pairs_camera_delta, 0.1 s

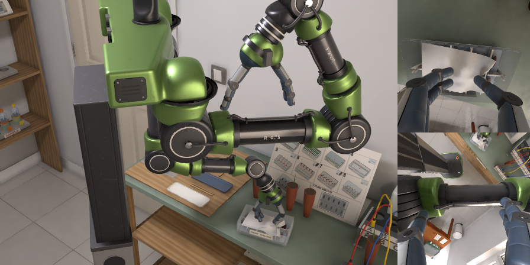R 130 -71 1012, 0 84 54, 98 -11 18, 126, tips 0 -75 146, 12 74 147, -12 74 147. L 264 328 1752, 0 85 53, 92 21 -33, 36, tips 0 27 145, 12 -26 147, -12 -26 147. Base. Camera 2128, 0 -84 -54

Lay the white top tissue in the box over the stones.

R: position x=+0 y=+0 z=+0 | L: position x=-1 y=+11 z=+8 rotation rx=+0.1 ry=+0.2 rz=+0.1 grip=+1 thumb thumb_x=+0 thumb_y=+0 thumb_z=+0 index index_x=+0 index_y=+0 index_z=+0 middle middle_x=+0 middle_y=+0 middle_z=+0 | base forward=+0 left=+0 turn_left=+0.0
